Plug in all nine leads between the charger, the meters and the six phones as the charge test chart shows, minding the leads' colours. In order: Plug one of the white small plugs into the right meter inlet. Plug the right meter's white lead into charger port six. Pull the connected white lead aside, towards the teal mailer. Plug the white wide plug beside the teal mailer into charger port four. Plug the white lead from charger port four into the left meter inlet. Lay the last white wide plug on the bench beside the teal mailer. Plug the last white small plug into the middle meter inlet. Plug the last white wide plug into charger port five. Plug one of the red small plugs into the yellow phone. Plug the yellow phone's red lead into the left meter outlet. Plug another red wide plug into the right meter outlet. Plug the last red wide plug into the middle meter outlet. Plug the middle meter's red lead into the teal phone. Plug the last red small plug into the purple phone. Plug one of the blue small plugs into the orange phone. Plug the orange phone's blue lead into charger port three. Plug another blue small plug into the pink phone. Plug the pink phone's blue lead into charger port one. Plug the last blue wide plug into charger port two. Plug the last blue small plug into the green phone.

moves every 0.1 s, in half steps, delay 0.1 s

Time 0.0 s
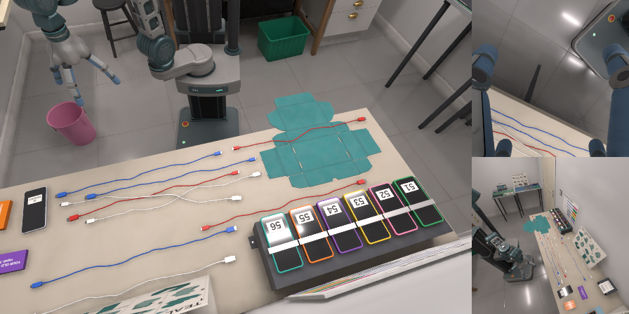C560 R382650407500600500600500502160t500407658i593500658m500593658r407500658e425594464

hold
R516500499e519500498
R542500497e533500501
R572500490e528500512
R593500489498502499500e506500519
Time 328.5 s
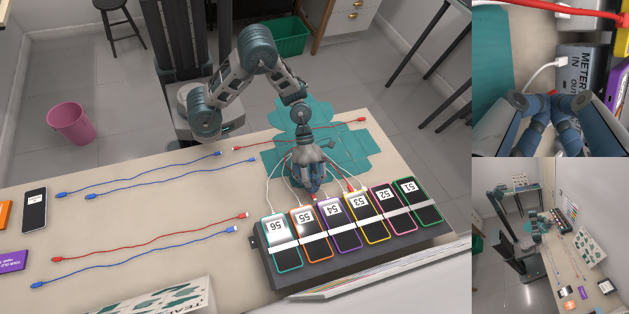C560 R572701334521564426445446437000t500491658i509500658m500509659r491500659e517607391

R504502493
R509504487
R510504485
R509504487
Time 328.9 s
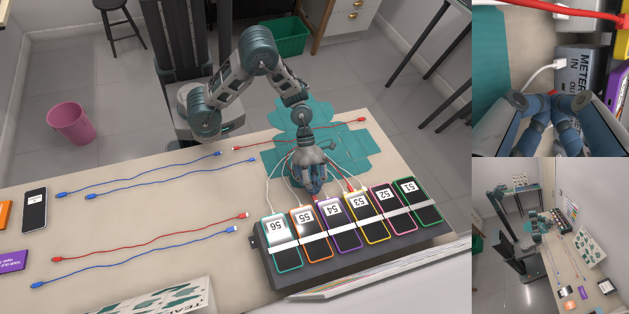C560 R573702332521564426445446437000t500491658i509500658m500509659r491500659e519608390

R505502489
R505500491
R504500493
R502500492
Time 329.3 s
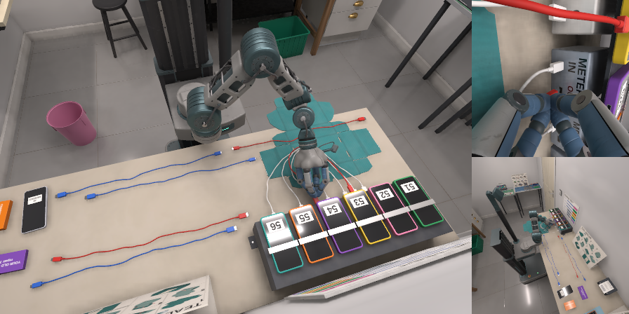C560 R574702330521564426445446437000t500491658i509500658m500509659r491500659e520608389

R502500492
R501500494
R501500494
R502500492
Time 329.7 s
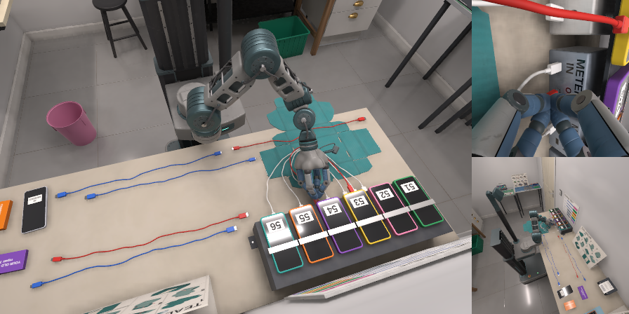C560 R575702329521564426445446437000t500491658i509500658m500509659r491500659e520608388

R501500489
R501500489
R503500490
R503500490
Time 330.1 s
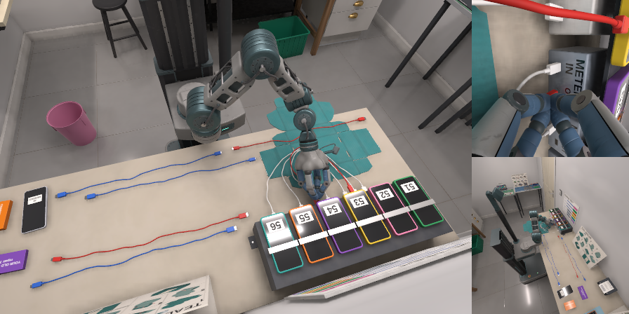C560 R575702328521565427445446436000t500491658i509500658m500509659r491500659e520608387

hold
hold
R504500488
R503500486
R504500484
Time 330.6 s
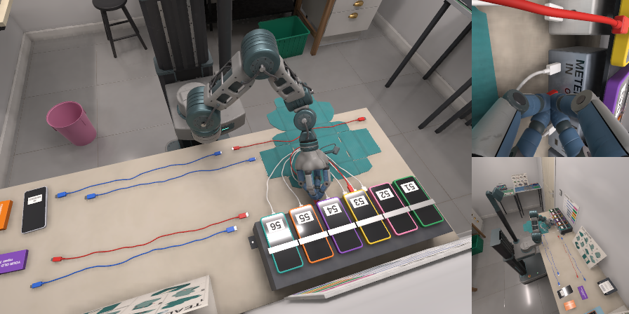C560 R575702328521565427445446436000t500491658i509500658m500509659r491500659e520608387

R504500484
R505500482
R504500479
hold
